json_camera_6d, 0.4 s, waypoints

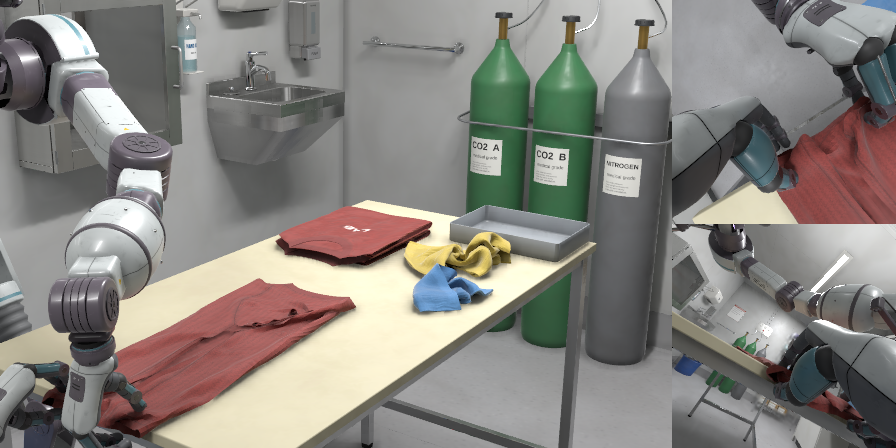R -472 300 1629, 51 28 82, 29 -95 14, 23, tips 22 36 154, 30 79 155, 6 79 155. L -340 325 1533, 42 51 75, 43 -84 34, 42, tips 21 -18 153, 30 -78 155, 6 -82 154. Base. Camera 764, 0 -96 -29
{"right": {"position": [-0.472, 0.300, 1.629], "rotation": [-0.812, -0.166, 0.560, 0.291, -0.946, 0.141], "gripper": 0.023, "thumb": [0.022, 0.036, 0.154], "index": [0.030, 0.079, 0.155], "middle": [0.006, 0.079, 0.155]}, "left": {"position": [-0.340, 0.325, 1.533], "rotation": [-0.803, -0.179, 0.569, 0.426, -0.840, 0.336], "gripper": 0.042, "thumb": [0.021, -0.018, 0.153], "index": [0.030, -0.078, 0.155], "middle": [0.006, -0.082, 0.154]}, "base": [0.000, 0.000, 0.000]}

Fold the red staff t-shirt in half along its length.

{"right": {"position": [-0.470, 0.295, 1.629], "rotation": [-0.812, -0.166, 0.559, 0.291, -0.946, 0.140], "gripper": 0.006, "thumb": [0.022, 0.045, 0.154], "index": [0.030, 0.070, 0.155], "middle": [0.006, 0.070, 0.155]}, "left": {"position": [-0.338, 0.319, 1.534], "rotation": [-0.803, -0.180, 0.568, 0.426, -0.840, 0.336], "gripper": 0.035, "thumb": [0.021, -0.018, 0.152], "index": [0.030, -0.070, 0.155], "middle": [0.006, -0.075, 0.154]}, "base": [0.000, 0.000, 0.000]}
